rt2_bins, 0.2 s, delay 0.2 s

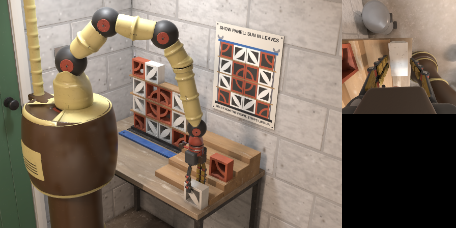R 378 -384 94, 0 0 -100, -99 -10 0, 69. Base. Camera -917 -1638 1255, 61 67 -41, 74 -67 1

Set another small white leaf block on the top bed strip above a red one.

0 128 128 128 128 128 128 181 128 128 128
